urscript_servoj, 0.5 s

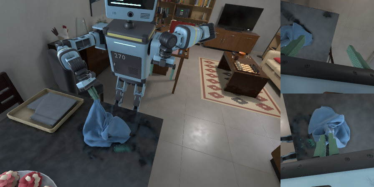R joints 101 22 -84 81 -81 66 -36, 549 5 1051, 6 52 -85, 100 1 8, 9. L joints 0 123 31 121 -56 84 -137, 346 332 1186, 0 0 -100, 0 100 0, 110. Torso joints 486. Base. Camera 1115 421 1610, -77 -20 -60, -32 94 10
servoj([1.7609, 0.3830, -1.4584, 1.4079, -1.4069, 1.1436, -0.6310]) # right
rq_move(234) # right
servoj([0.0048, 2.1455, 0.5453, 2.1196, -0.9794, 1.4706, -2.3925]) # left
rq_move(0) # left
set_torso([0.486])
set_base([0.000, 0.000, 0.0000])

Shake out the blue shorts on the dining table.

servoj([1.8577, 0.3747, -1.4020, 1.4530, -1.3483, 1.1595, -0.5726]) # right
rq_move(244) # right
servoj([0.0015, 2.1465, 0.5446, 2.1197, -0.9803, 1.4685, -2.3924]) # left
